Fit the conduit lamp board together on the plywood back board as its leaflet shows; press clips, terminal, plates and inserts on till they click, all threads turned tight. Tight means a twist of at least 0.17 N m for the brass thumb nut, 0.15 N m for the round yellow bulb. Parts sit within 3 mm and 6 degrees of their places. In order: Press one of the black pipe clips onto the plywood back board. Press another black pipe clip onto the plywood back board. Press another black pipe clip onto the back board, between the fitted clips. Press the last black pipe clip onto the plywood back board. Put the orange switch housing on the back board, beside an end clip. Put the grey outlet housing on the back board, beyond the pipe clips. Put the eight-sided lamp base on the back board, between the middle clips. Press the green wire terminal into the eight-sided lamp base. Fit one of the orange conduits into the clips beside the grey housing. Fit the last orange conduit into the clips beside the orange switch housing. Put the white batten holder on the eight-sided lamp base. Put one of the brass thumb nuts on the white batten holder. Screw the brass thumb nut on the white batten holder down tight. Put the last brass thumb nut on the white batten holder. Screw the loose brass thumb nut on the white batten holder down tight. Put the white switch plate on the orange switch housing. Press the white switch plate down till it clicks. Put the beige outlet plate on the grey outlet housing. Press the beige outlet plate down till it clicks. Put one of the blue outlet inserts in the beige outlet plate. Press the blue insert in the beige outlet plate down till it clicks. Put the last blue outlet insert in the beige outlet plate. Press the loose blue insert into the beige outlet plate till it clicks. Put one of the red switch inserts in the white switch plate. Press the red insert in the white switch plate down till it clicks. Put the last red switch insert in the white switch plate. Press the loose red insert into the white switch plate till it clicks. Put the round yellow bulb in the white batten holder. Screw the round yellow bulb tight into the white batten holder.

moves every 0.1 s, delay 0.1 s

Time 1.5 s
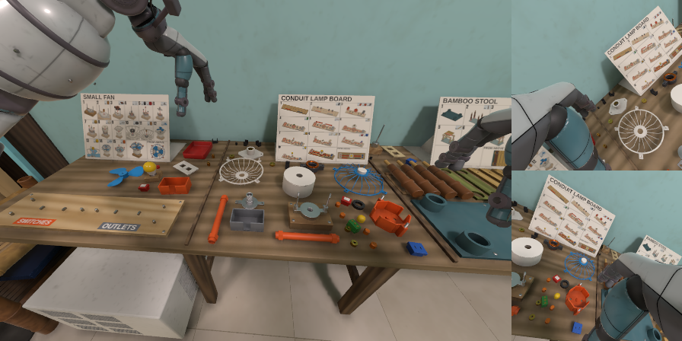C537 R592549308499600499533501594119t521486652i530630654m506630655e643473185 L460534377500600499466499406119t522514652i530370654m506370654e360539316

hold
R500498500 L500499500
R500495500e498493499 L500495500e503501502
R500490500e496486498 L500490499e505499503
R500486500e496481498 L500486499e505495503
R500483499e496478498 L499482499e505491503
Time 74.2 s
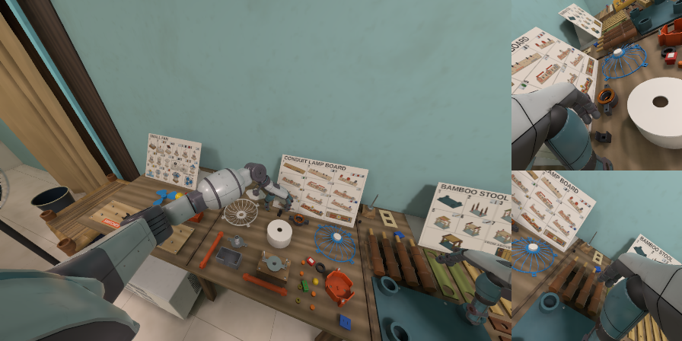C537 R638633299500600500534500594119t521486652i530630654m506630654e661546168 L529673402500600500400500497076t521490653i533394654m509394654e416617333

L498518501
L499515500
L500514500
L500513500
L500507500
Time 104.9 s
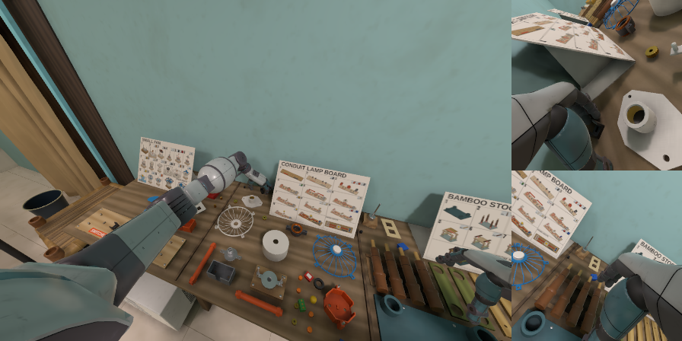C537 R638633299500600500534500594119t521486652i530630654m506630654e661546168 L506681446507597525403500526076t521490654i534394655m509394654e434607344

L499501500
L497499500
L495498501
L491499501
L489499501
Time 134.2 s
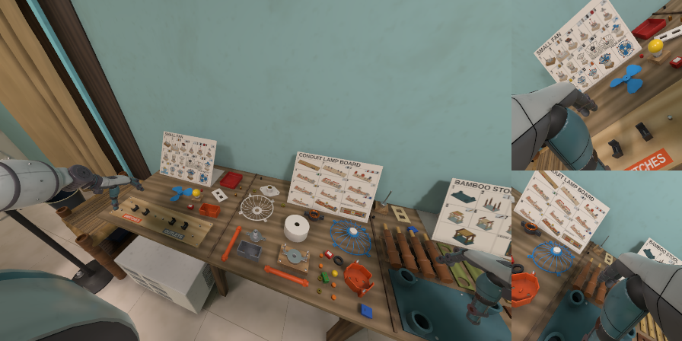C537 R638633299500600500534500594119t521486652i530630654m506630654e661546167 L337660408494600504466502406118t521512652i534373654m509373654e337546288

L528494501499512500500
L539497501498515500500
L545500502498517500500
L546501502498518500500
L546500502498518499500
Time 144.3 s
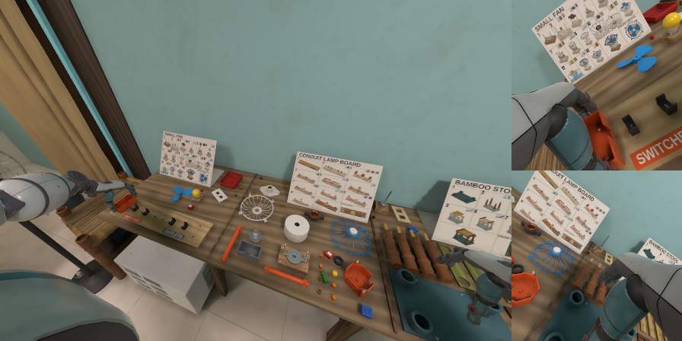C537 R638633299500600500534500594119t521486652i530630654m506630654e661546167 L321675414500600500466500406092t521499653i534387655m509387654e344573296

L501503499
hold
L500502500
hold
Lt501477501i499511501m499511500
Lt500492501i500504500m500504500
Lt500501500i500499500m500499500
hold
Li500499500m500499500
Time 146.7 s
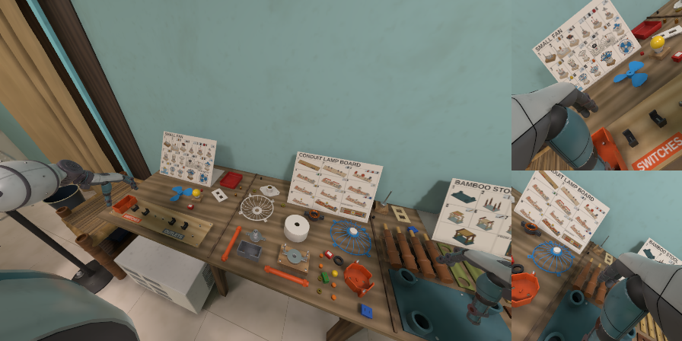C537 R638633299500600500534500594119t521486652i530630654m506630654e661546168 L331659411499600501454500411115t521510653i534374654m509374654e339555290

L552498484500513499500
L553500483500513499500
L553501482499513499500
L552501482499513499500
L553500483500513499500
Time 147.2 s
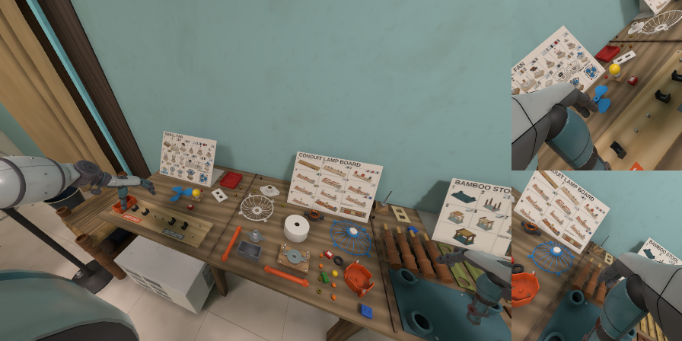C537 R638633299500600500534500594119t521486652i530630654m506630654e661546167 L359658401499600500434500425115t521510653i534374654m509374654e337545288

L553500483500513499500
L553500483499513499500
L553501483499513499500
L552501483500513499500
L552500483500513499500
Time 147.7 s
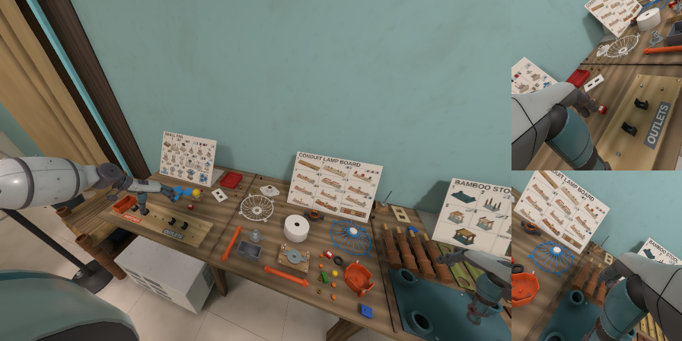C537 R638633299500600500534500594119t521486652i530630654m506630654e661546167 L385658392499600500419500441115t521510653i534374654m509374654e337544288

L553499483499513499500
L553500482499513499500
L553500483500513499500
L552500483500513500500
L552501482499513500500
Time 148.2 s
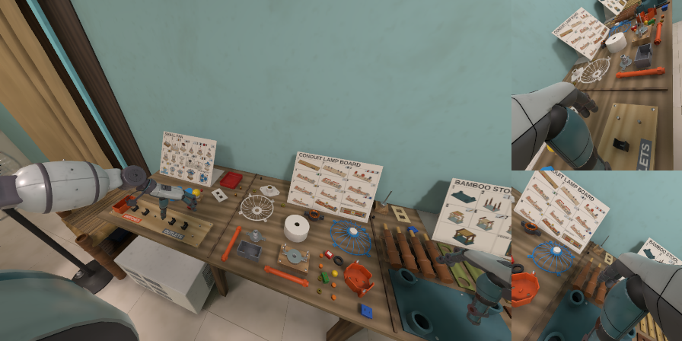C537 R638633299500600500534500594119t521486652i530630654m506630654e661546167 L414658383500600501407500463115t521510653i534374654m509374654e338552290

L552500483499512499500e508527510
L552500483500512499500e511528513
L553499483500513499500e513530514
L553502481499513500500
L552500483500513500500
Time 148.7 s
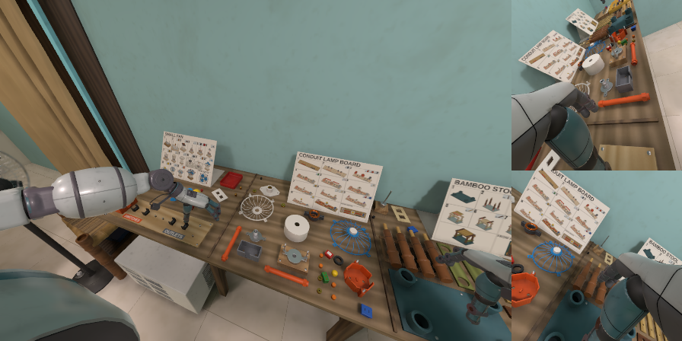C537 R638633299500600500534500594119t521486652i530630654m506630654e661546168 L446659372500600500401500489115t521510653i534374654m509374654e345572298

L552501482500512500500
L553499483500512499500
L552499483499513499500
L552500482499513500500
L552502482500513500500e532530523
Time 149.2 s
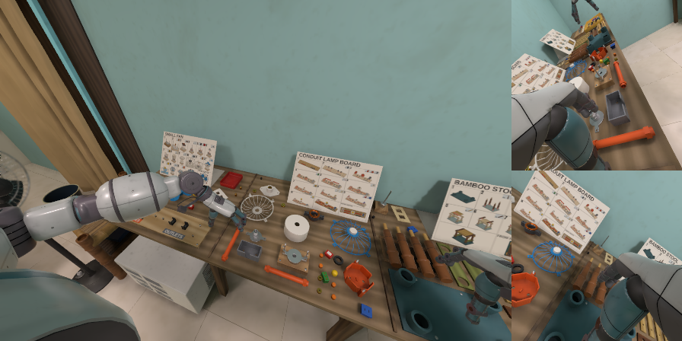C537 R638633299500600500534500594119t521486652i530630654m506630654e661546168 L474658363500600500401500514115t521510653i534374654m509374654e359591308

L547510484500512500500e533528521
L539520487500511500500
L524525493500508500500
L509524497500505500500
L500514499
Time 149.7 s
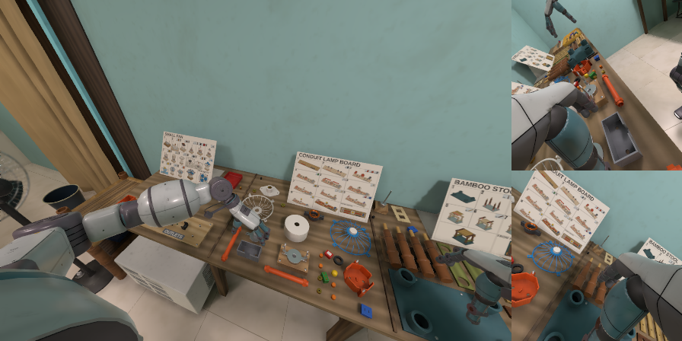C537 R638633299500600500534500594119t521486652i530630654m506630654e661546168 L493666356500600500405500532115t521510653i534374654m509374654e372603315

L499504499500501499500
hold
hold
L500504493
L499507485
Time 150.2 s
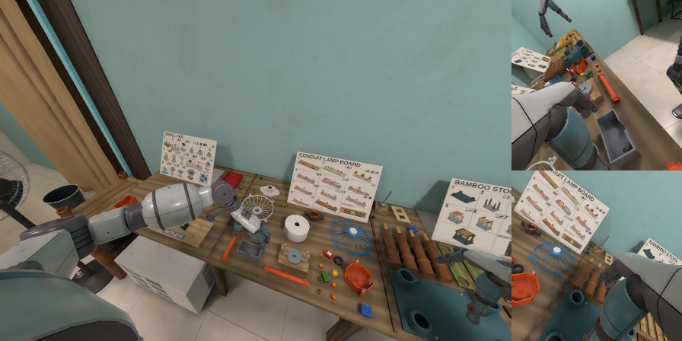C537 R638633299500600500534500594119t521486652i530630654m506630654e661546168 L494669356500600500406500534115t521510653i534374654m509374654e373605314

L498510483
L498511487
L498513493
L499512497
L500507500
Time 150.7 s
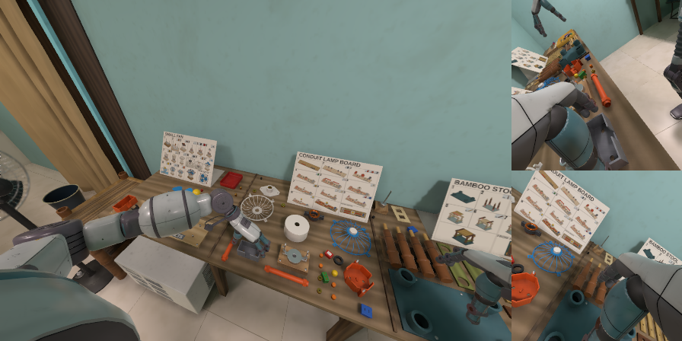C537 R638633299500600500534500594119t521486652i530630654m506630654e661546168 L493675349500600500406500534115t521510653i534374654m509374654e371606312

hold
L500501500
hold
Lt500498500i500503500m500502500
Lt500495500i500506500m500505500
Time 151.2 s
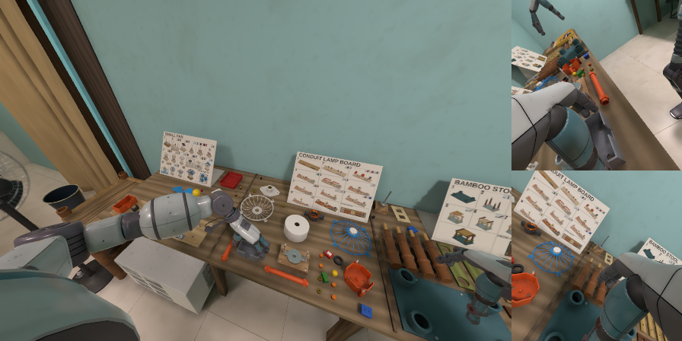C537 R638633299500600500534500594119t521486652i530630654m506630654e661546168 L493677349500600500406500534114t521509653i534375654m509374654e371606311

Lm500505500
Lt500495500i500505500m500505500
Lt500495500i500505500m500505500
Lt500495500i500506500m500505500
Lt500496500i500506500m500505500
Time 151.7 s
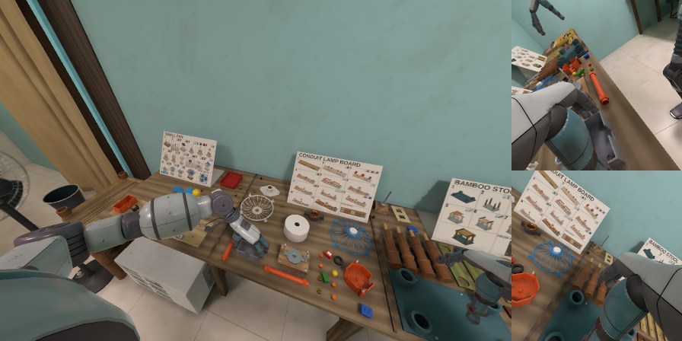C537 R638633299500600500534500594119t521486652i530630654m506630654e661546168 L493677349500600500406500534099t521502653i534383654m509381654e371606311

Lt500501500i500501500m500505500
Lm500501500
Lt500488501i499506501m500504500
Lt501474501i499512501m500509500
Lt501466499i499516500m500514499
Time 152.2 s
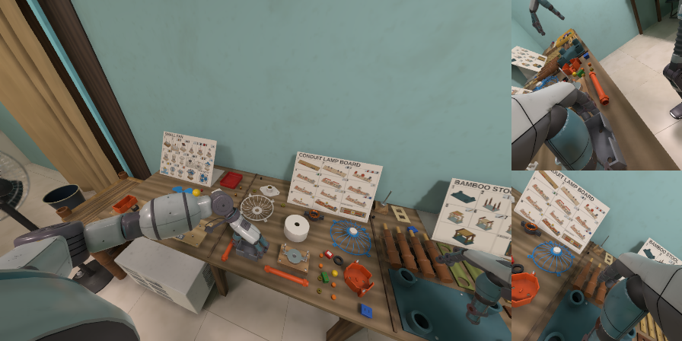C537 R638633299500600500534500594119t521486652i530630654m506630654e661546168 L493677349500600500406500534094t521500653i534386655m509385654e371606311

L500498500i499517500m500515499
L500490500
L500480500
L500476500t502469499
L500477500
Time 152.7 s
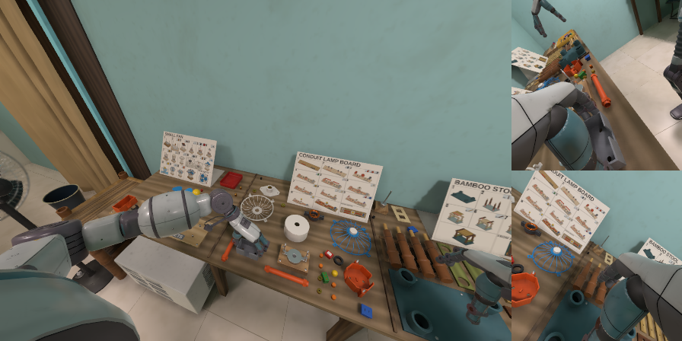C537 R638633299500600500534500594119t521486652i530630654m506630654e661546168 L493671349500600500406500534092t521498653i534386654m509386654e370604312

L500486500
hold
hold
hold
L500490500500505500500
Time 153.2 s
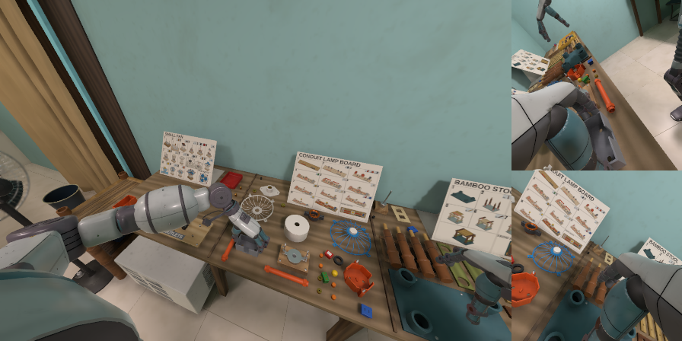C537 R638633299500600500534500594119t521486652i530630654m506630654e661546168 L493666349500600500406500534092t521498653i534386654m509386654e370603312

L498480501500510500500
L492473504500514500500
L485473506500518500500
L476478510500519501500
L469487512499519501500
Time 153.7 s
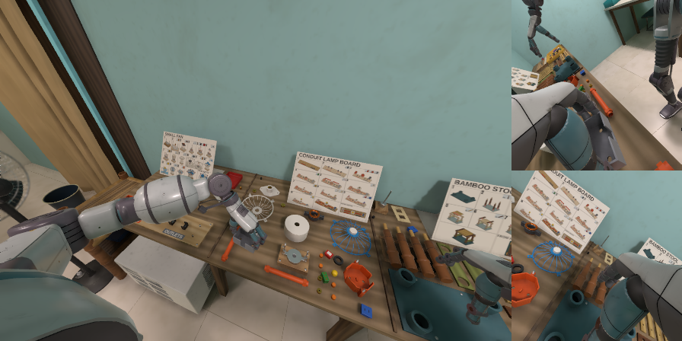C537 R638633299500600500534500594119t521486652i530630654m506630654e661546168 L489656350501600501415500553092t521498653i534386654m509386654e370599316

L466494513499519501500
L465498514500519501500e497489505
L465500514500519501500e498489505
L465500514500520501500
L465499514500520501500
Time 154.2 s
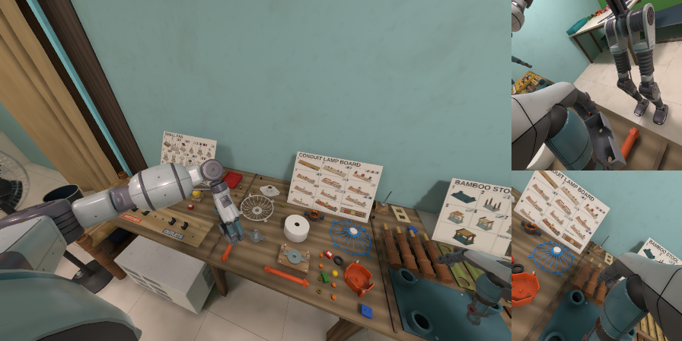C537 R638633299500600500534500594119t521486652i530630654m506630654e661546167 L472652357501600500439501579092t521498653i534386654m509386654e368593318

L464501514500519502500
L464501514500519502500
L465500514500519502500
L465501513500519502500
L465501513500519501500
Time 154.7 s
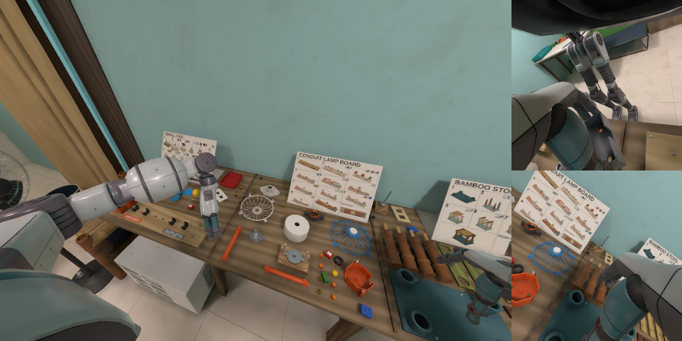C537 R638633299500600500534500594119t521486652i530630654m506630654e661546168 L453652365501600500472501596092t521498653i534386654m509386654e367589319

L465501514500519501500e497488504
L465502514501520502500e496480506
L467509512501520502500e497479507
L471518511500519501500e500487505
L480526507500518501500e504500504
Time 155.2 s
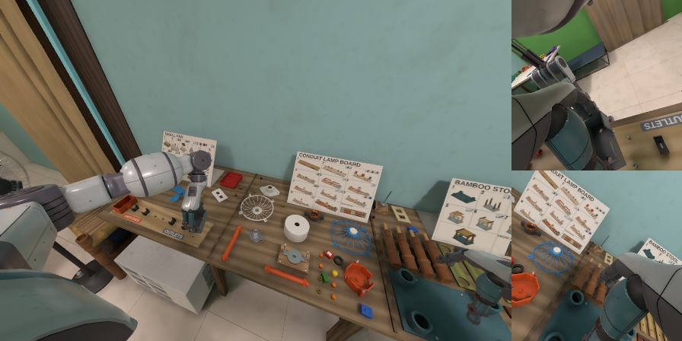C537 R638633299500600500534500594119t521486652i530630654m506630654e661546167 L434654372501600500509500600092t521498653i534386654m509386654e366582321

L489528505501516501500
L495527501501511501500
L499521500501505501500
L500511500501502501500
hold
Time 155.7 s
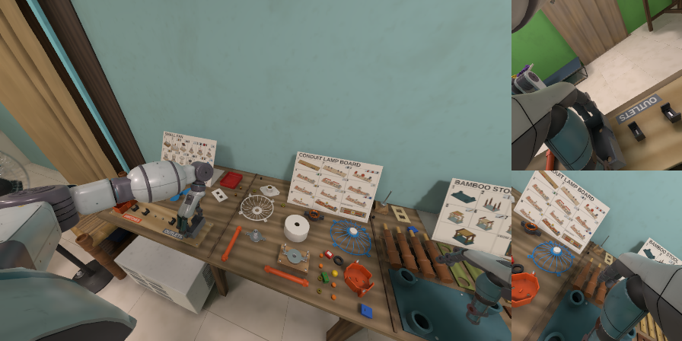C537 R638633299500600500534500594119t521486652i530630654m506630654e661546167 L428668374501600499532500595092t521498653i534386654m509386654e368584322

hold
hold
L498500503
L497500506
L498501504
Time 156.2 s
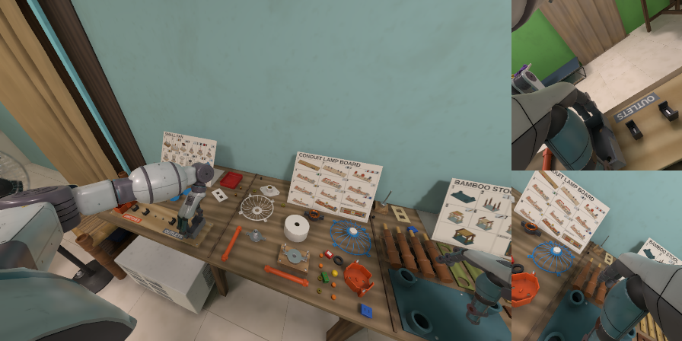C537 R638633299500600500534500594119t521486652i530630654m506630654e661546168 L428669375500600500532500595092t521498653i534386654m509386654e369585323

L500503500
L501505497
L501506496
L501506498
L500506500
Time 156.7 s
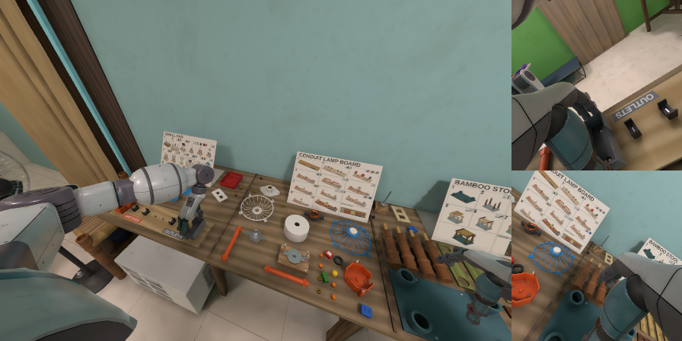C537 R638633299500600500534500594119t521486652i530630654m506630654e661546168 L428671375500600500532500595092t521498653i534387654m509386654e369586323

L500507500
L500506501
hold
L500501500
hold
hold
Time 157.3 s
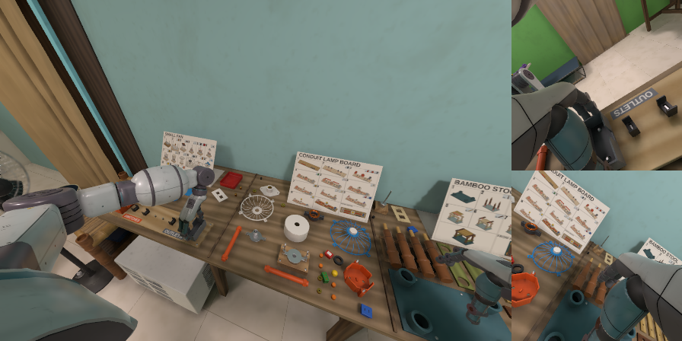C537 R638633299500600500534500594119t521486652i530630654m506630654e661546168 L428673375500600499532500595092t521499653i534387654m509386654e369587323

Lt501484501i500508501m499507500
Lt500499500i500500501m500501500
Lt500501500i500499500m500499500
hold
Lt500500501i500499499m500499500
Li500499500m500499500
Lt500504500i500495500m500495500
Lt500508499i500492500m500492500
Lt500507499m500494500
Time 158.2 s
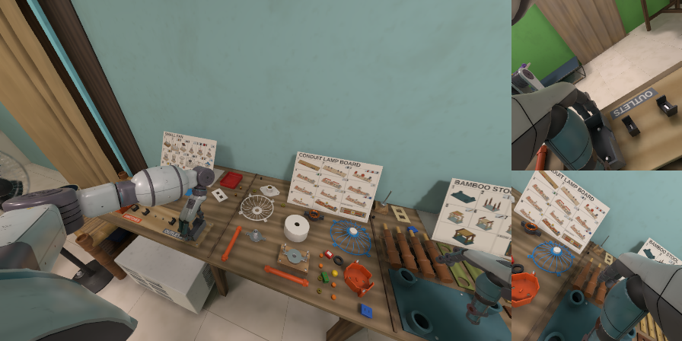C537 R638633299500600500534500594119t521486652i530630654m506630654e661546168 L428674375500600500532500595099t521502654i534383654m509383654e369587322

Lt500502500
L500495500
L500486500
L500477500
L500472500e494486501
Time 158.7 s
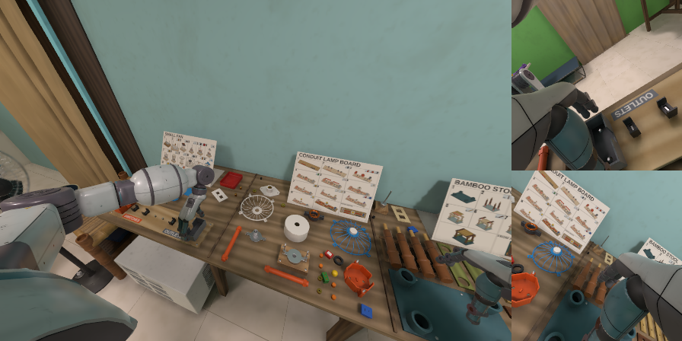C537 R638633299500600500534500594119t521486652i530630654m506630654e661546167 L428669375500600500532500595110t521507653i534376654m509377654e368585322

L500472500e495480504
L500477500e496482503
L500485500e497490501
L500494500
hold
